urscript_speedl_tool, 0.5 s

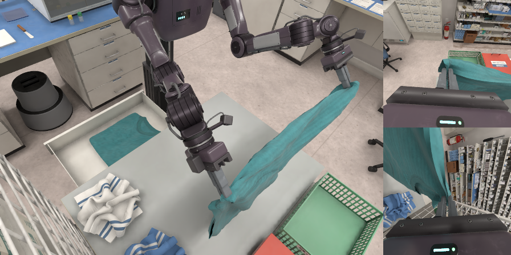R 115 539 232, 48 63 -60, 42 -77 -47, 5. L 578 541 639, 51 64 -58, -76 1 -65, 4. Base. Camera 1816, 5 79 61, 100 -7 0

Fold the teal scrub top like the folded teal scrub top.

speedl(in_tool([0.015, 0.101, -0.019, -0.42, 0.10, -0.01]), a=5) # right
rq_move(240) # right
speedl(in_tool([0.075, -0.023, -0.051, 0.06, 0.42, -0.05]), a=5) # left
rq_move(255) # left
set_base([0.000, 0.000, 0.000])
